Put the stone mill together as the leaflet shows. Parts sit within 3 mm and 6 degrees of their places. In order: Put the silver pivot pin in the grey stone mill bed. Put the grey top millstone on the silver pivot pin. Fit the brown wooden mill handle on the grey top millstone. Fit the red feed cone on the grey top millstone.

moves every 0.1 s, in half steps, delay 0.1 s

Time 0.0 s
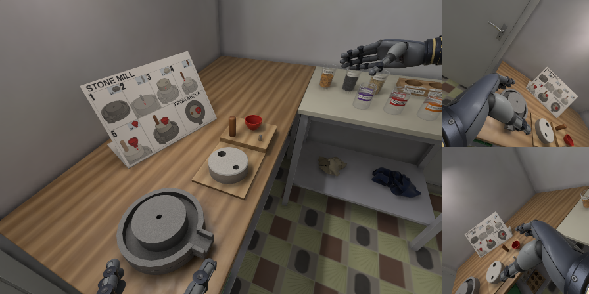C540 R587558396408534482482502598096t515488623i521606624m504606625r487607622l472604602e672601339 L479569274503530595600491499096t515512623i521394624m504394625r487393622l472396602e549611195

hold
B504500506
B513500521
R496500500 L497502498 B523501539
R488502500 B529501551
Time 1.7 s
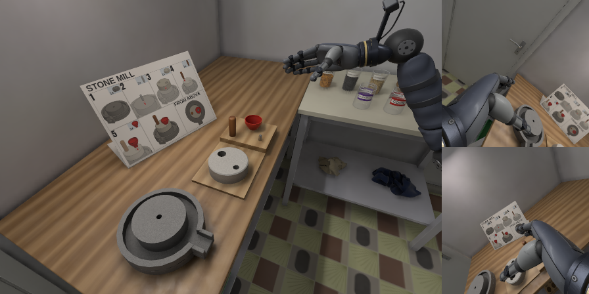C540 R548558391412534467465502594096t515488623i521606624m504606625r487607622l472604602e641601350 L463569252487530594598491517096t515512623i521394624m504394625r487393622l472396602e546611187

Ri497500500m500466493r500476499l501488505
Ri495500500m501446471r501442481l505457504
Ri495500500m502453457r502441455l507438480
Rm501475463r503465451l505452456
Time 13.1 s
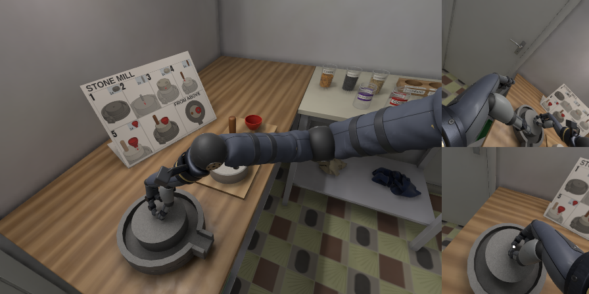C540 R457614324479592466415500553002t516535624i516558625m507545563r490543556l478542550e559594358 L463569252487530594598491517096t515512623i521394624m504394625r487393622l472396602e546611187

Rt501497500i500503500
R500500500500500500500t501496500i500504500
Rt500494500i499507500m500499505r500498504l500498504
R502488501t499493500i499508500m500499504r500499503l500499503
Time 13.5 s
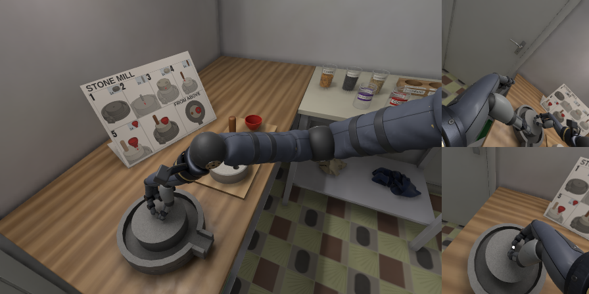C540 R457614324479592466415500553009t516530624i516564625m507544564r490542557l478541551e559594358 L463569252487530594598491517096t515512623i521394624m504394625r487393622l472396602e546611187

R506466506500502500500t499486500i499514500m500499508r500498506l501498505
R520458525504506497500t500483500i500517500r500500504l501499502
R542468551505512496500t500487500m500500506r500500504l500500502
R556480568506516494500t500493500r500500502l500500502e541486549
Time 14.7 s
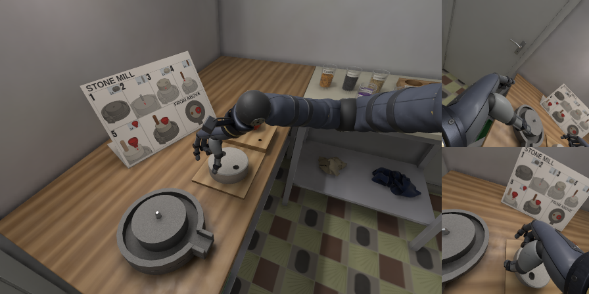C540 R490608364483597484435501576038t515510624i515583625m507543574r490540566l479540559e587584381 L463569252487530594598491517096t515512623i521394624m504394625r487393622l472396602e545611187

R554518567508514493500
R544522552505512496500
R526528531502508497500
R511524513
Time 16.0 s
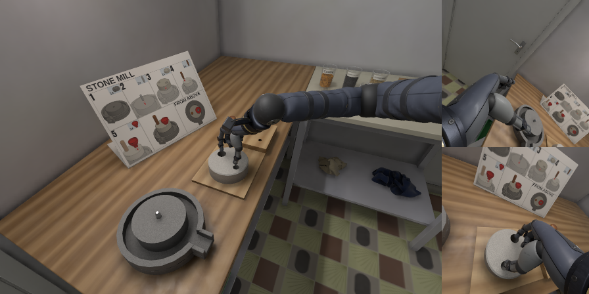C540 R500618376486599490443500582038t515510624i515583625m507543574r490540566l479540559e598580385 L463569252487530594598491517096t515512623i521394624m504394625r487393622l472396602e546611187

R500526500
R501524498
R501522498
R500512500
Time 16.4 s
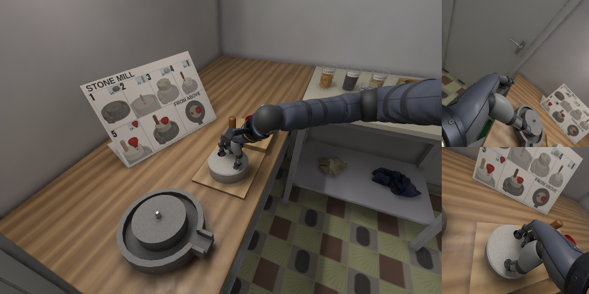C540 R500624376486599491443500582038t515511624i515583625m507543574r490540566l479540559e599582383 L463569252487530594598491517096t515512623i521394624m504394625r487393622l472396602e546611187

hold
hold
Rt500504500i500496500
Ri500495500
Rt499500500i500495500
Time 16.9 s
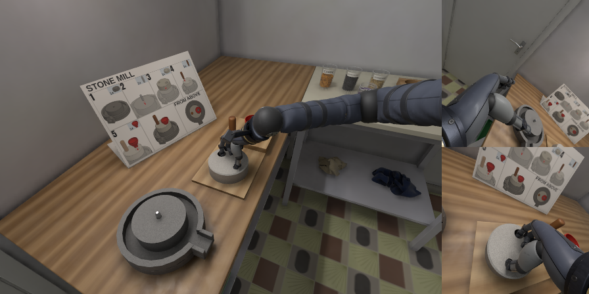C540 R500624376486599491443500582034t515512624i515580625m507543574r490540566l479540559e599583383 L463569252487530594598491517096t515512623i521394624m504394625r487393622l472396602e546611187

Ri500495500
Rt500507499i500493499
Rt501524496i502477495m500500498r500500497l500500498
Rt503539490i504464489m500500497
Rt504542487i506461486m500500497r500500497l500500497
Rt505544486i507459484m500500497r500500497
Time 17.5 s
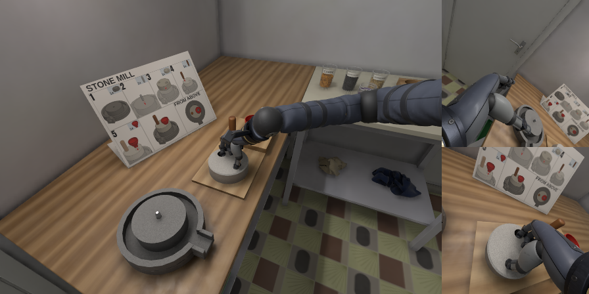C540 R500624376486599491443500582030t514515624i513576625m507543571r490540563l479540557e599583383 L463569252487530594598491517096t515512623i521394624m504394625r487393622l472396602e546611187

Rm500500497r500500497l501501498
Rm500500497r500500497l501501498
Ri506458484m500500497r500500497l500501498
hold
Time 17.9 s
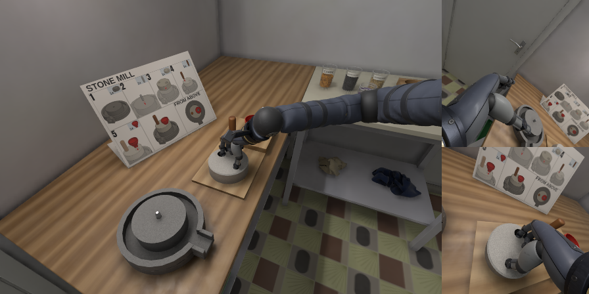C540 R500624376486599491443500582030t515515624i515577625m507544567r490540559l479541554e599582383 L463569252487530594598491517096t515512623i521394624m504394625r487393622l472396602e546611187

Rm500500497r500501497l500500498
hold
R500488500m500501498l500501498
R500466500
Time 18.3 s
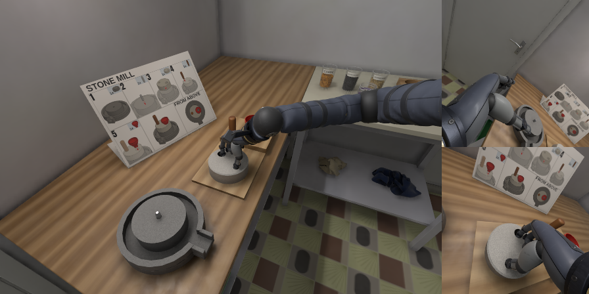C540 R500624376487599491443500582030t515515624i516577625m507544564r491541557l479541552e599582383 L463569252487530594598491517096t515512623i521394624m504394625r487393622l472396602e546611187

R492444498499502502500m500501498r499501499l500501499
R482426492501506503500
R467416481502516501500
R443418470502526501500
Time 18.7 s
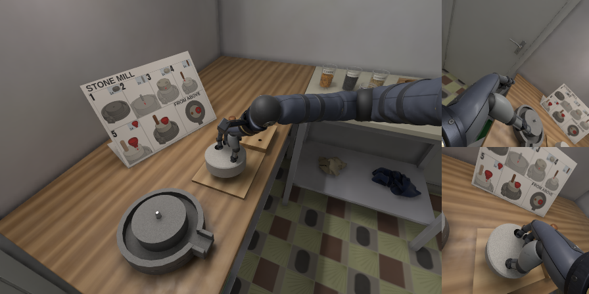C540 R496612374486599491449500586030t514515624i516577625m507545562r490542556l478542551e591583383 L463569253487530594598491517096t515512623i521394624m504394625r487393622l472396602e546611187

R425426462502534501500
R418434454500536500500
R419440445500536500500
R421448437502536501500e374482427
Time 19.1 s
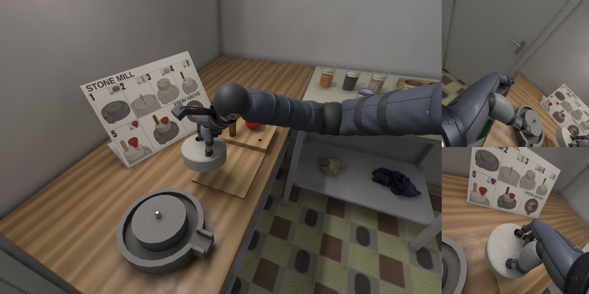C540 R476599364485599495476501597030t514516624i516577625m507545562r490542556l478542551e562585369 L463569253487530594598491517096t515512623i521394624m504394625r487393622l472396602e546611187

R424456434501534503500e392446451
R436464443501528503500e417410485
R448466454502526501500e431404488
R447468452502528501500e429410467
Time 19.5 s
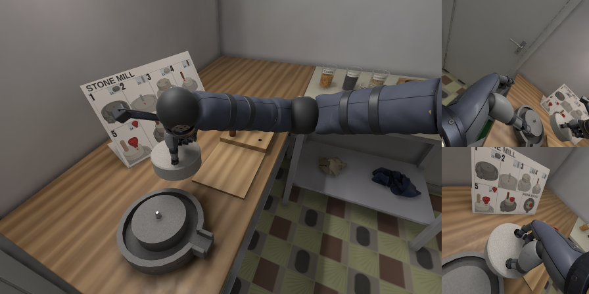C540 R462594352484599500499500600030t514516624i516577625m507545562r490542556l478542551e542570362 L463569253487530594598491517096t515512623i521394624m504394625r487393622l472396602e546611187

R438468440501532503500e421412437
R445474423499534502500e426418419
R469484413499536502500t507542486r500501500e439426417
R497498411502536501500e458434428
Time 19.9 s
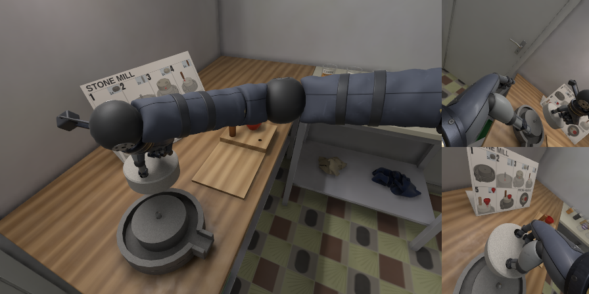C540 R452593337484599503522500598030t515515624i516577625m507545562r490542556l478542551e526553346 L462570252487530594598491517096t515512623i521394624m504394625r487393622l472396602e546611187

R521510413502534501500e472446440
R528518431501526503500e482466458
R518524460499516502500e491490474
R509518484500508500500e498502487
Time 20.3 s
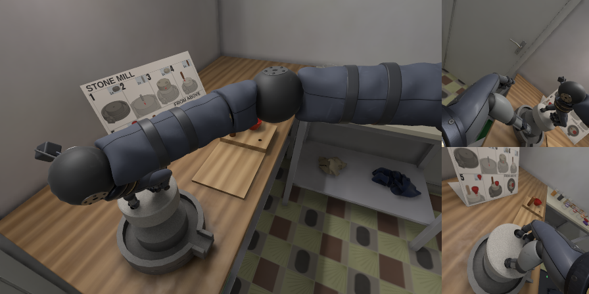C540 R455598323485599508541499591031t516515625i516577625m507545562r490542556l478542551e521547335 L463569252487530594598491517096t515512623i521394624m504394625r487393622l472396602e546611187

R505506496e500502496
hold
hold
hold
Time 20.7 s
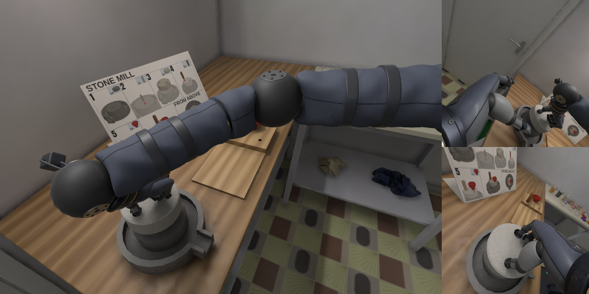C540 R455601323485599508542499591031t516515625i516577625m507545562r490543556l478542551e521547334 L463569253487530594598491517096t515512623i521394624m504394625r487393622l472396602e546611187

hold
R503490499
R505494498500500500500
R508500498499498497500
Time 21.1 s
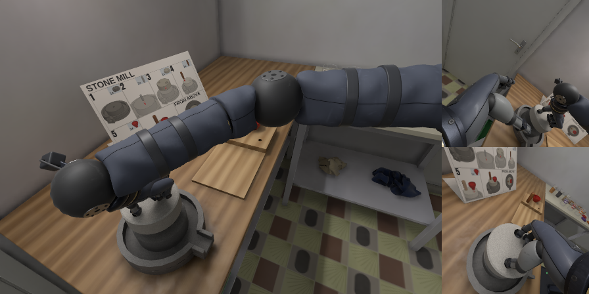C540 R456601323485599508542499591031t516515625i516577625m507545562r490543556l478542551e521548335 L463569252487530594598491517096t515512623i521394624m504394625r487393622l472396602e546611187

R507506495t503543485
R506510497499498497500
R506512497
R504512497
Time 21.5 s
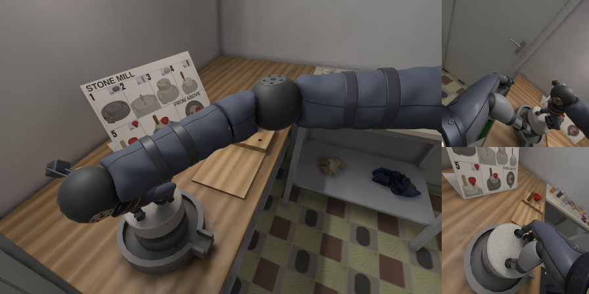C540 R457606322487599506540499592030t515516624i516577625m507545562r490543556l478542551e521550334 L463570252487530594598491517096t515512623i521394624m504394625r487393622l472396602e546611187

R503512499
R503512499
R504508497
R504498497
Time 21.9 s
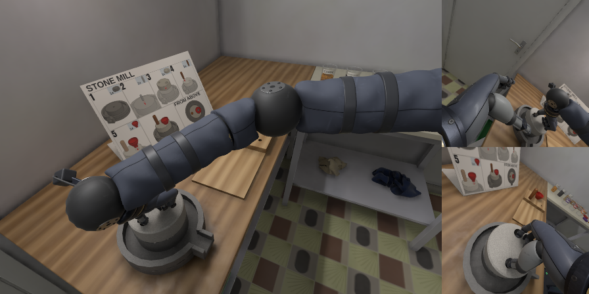C540 R457609322487599507540499591030t515516624i516577625m507545562r490543556l478542551e522552334 L463569252487530594598491517096t515512623i521394624m504394625r487393622l472396602e546611187

R504498497
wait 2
R501504498t502522495i501477495
Rt499500500i499500500
R503502499t500499500i500501500
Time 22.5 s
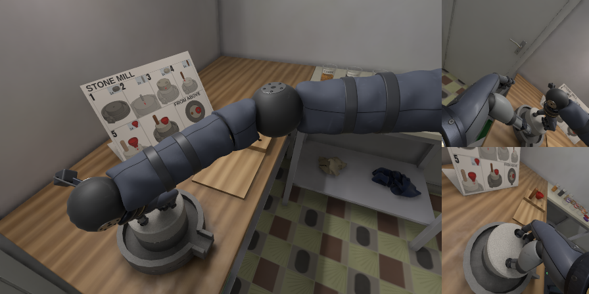C540 R456609322487599507540499592033t515514624i515579625m507545562r490543556l478542551e522552333 L463569252487530594598491517096t515512623i521394624m504394625r487393622l472396602e546611187

Rt500498500i501502500
Rt500497500i500503500
Rt500492500i500506500m500499503r500499502l500499501
Rt499501500i499496500m499499512r500498510l501497508
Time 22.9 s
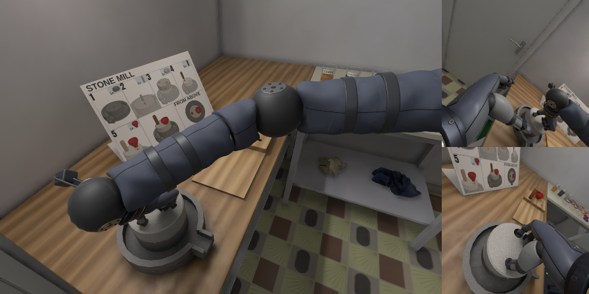C540 R457610322487599507541499591037t516512624i516584625m507544564r490542558l478541552e522552334 L463569252487530594598491517096t515512623i521394624m504394625r487393622l472396602e546611187

Rt499501500i499495500l501497508
Rt499501500m500500507
Rt499501500i500499500
Rt500517498i502483498m500500499r500500499l500500499
Rt502532493i504468492m500500497r500500497l501500497
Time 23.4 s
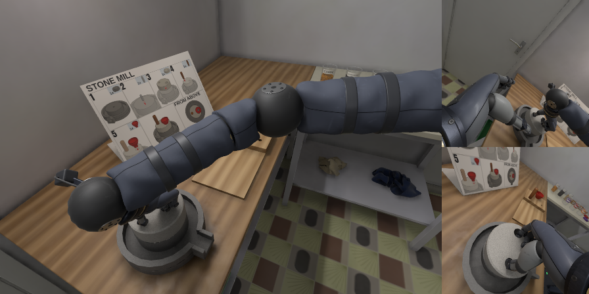C540 R457610322487599506540499591031t516515624i515578626m506544573r490540565l479539559e522552334 L463569252487530594598491517096t515512623i521394624m504394625r487393622l472396602e546611187

Rt503543486i505459485
Rm500500497r500500497l501501497
Rt503543486i504458484m500500497r500500497
Rm500500497l500500498
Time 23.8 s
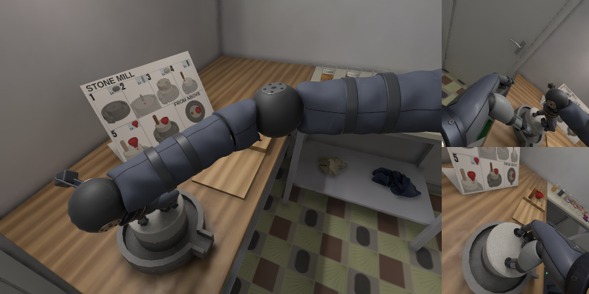C540 R457610322487599507541499591030t516516625i517578626m506544569r490540561l479540555e522553333 L463569252487530594598491517096t515512623i521394624m504394625r487393622l472396602e546611187

Rm500500497r500500497l500500498
R500498500
R501486498t504542485m500500497r500501497l500501498
R501470498
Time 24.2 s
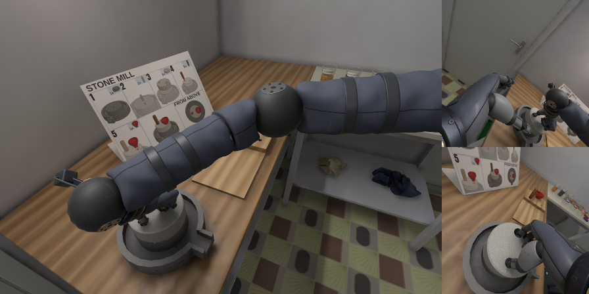C540 R457609322488599506540499592030t516516625i516577625m506544566r490541558l479540553e522552334 L463570252487530594598491517096t515512623i521394624m504394625r487393622l472396602e546611187

R500456500m500500497r500501498l500501498
R502448501
R503450499502502501500
R499462497502504501500m500501499r500501499l500501499e497480494
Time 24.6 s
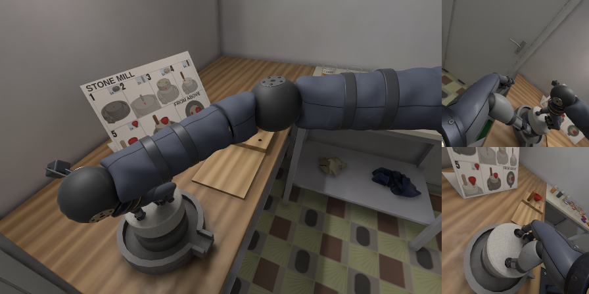C540 R456601322487599507541499591030t516516625i515578625m506544563r490541557l478541551e521549334 L463569252487530594598491517096t515512623i521394624m504394625r487393622l472396602e546611187

Re497486494
R500490500500502500500
hold
hold
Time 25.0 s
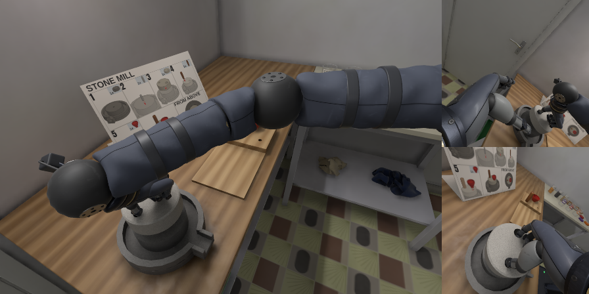C540 R456601322488599507542499591030t516516625i515578625m506545563r490542556l478542551e521548333 L463569252487530594598491517096t515512623i521394624m504394625r487393622l472396602e546611187

R504488497502500501500
hold
hold
hold
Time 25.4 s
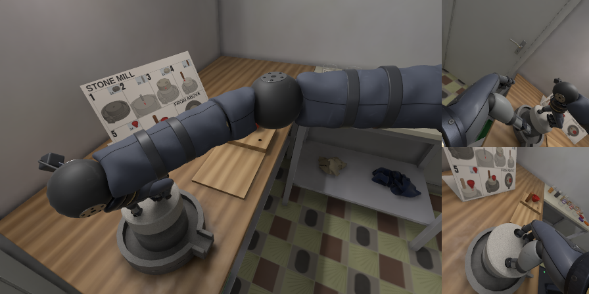C540 R456601322488599507542499591030t516516625i515578625m506545563r490542556l478542550e521548333 L463569252487530594598491517096t515512623i521394624m504394625r487393622l472396602e546611187

R505488498
hold
R505488498
hold
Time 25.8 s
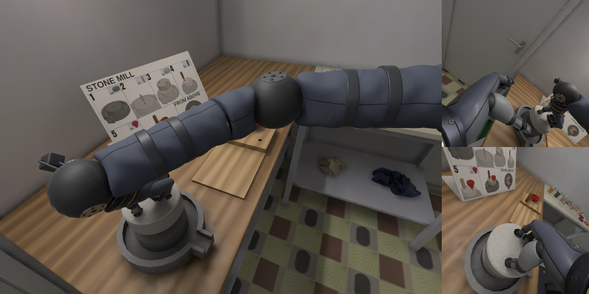C540 R456600322487599507542499591030t516516625i515578625m506545563r490542556l478542550e521548334 L463569252487530594598491517096t515512623i521394624m504394625r487393622l472396602e546611187

hold
hold
R504498497503500504500
R504506497504500505500
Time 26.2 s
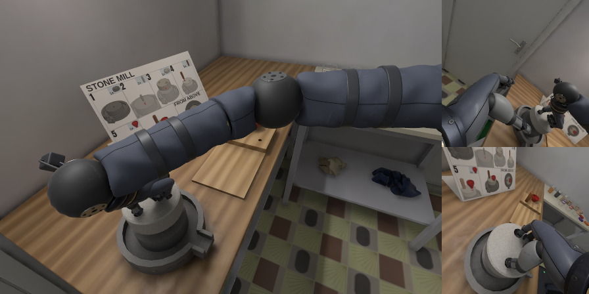C540 R456601322486599508542499591030t516516625i515578625m506545563r490542556l478542550e521548334 L463569252487530594598491517096t515512623i521394624m504394625r487393622l472396602e546611187

R505510498503498504500
R505512498503498504500
R505514498
R504514497
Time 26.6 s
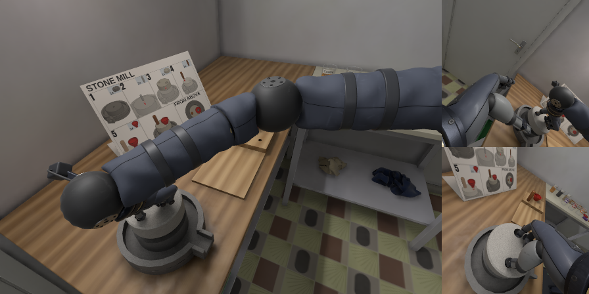C540 R456607322484598509541498591030t516516625i515578625m506545563r490542556l478542550e522551334 L463569252487530594598491517096t515512623i521394624m504394625r487393622l472396602e546611187

R504514497t505542485r499501500
R503512499
R503504499
hold
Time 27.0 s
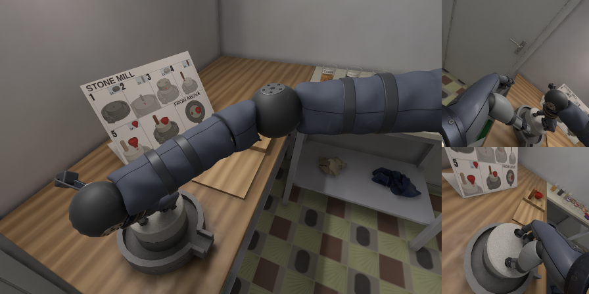C540 R457609322484598509542498591030t516516624i515578625m506545563r490543556l478542550e522553334 L463569252487530594598491517096t515512623i521394624m504394625r487393622l472396602e546611187

R501500498
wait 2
R501506498t502522495i502477495
R501504498t500499500i500499500
Rt500498500i500501500
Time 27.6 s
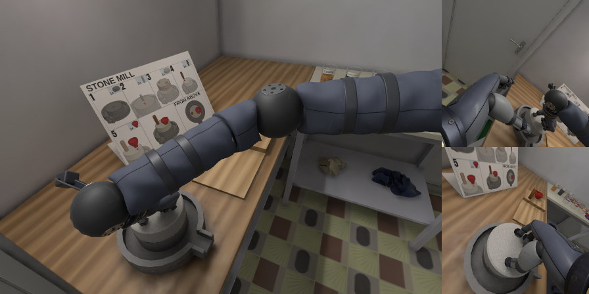C540 R457610322484598509542498591030t517516624i515578625m506545563r490543556l478542550e522553334 L463569252487530594598491517096t515512623i521394624m504394625r487393622l472396602e546611187

Rt500497500i500502500
Rt500496500i500503500
R501504498t499491500i500506500m500499503r500499502l500499501
Ri500504500m500499506r500500504l501498505
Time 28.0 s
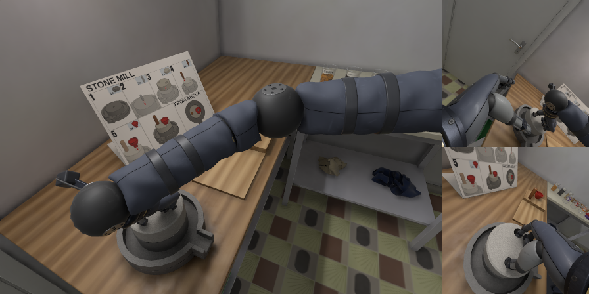C540 R457610322484598509542498591035t517514624i515583626m506544563r490543557l478541551e522553334 L463569252487530594598491517096t515512623i521394624m504394625r487393622l472396602e546611187

R502488501t498492500i499500500m500500506r500499504l500499504e498486503
R505464503i500498500m500500506r501497504l501498504
R518454526501500503500i500498500m500500505r500498504l501499504
R537462560502498505500t498500500m500500504r500499505l501499504e527472586
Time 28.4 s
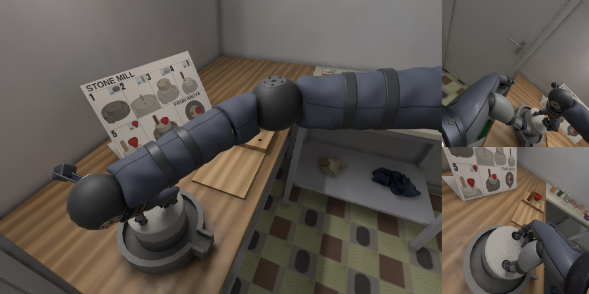C540 R459602326482598510541498591042t515506624i515583626m506544572r490540563l479539557e523549339 L463569252487530594598491517096t515512623i521394624m504394625r487393622l472396602e546611187

R549470585502496505500t500504500e540452605
R554476592502498505500e545452599
R555480590503498504500m500500501e555470593
R554484588502498505500e561484587
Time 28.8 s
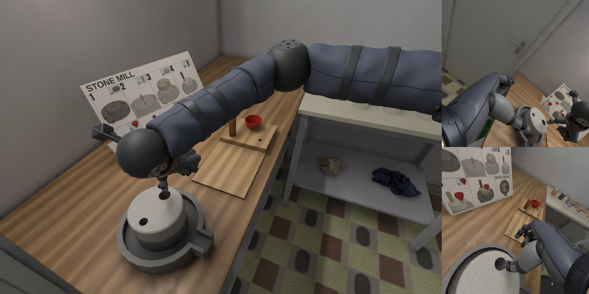C540 R471597346477597511539499592038t515510625i515583626m506544574r490540566l479539559e533541361 L463569252487530594598491517096t515512623i521394624m504394625r487393622l472396602e546611187

R554488588502498505500l500500501e567486584
R555490590502496505500
R554492592503496506500
R555494590503498506500
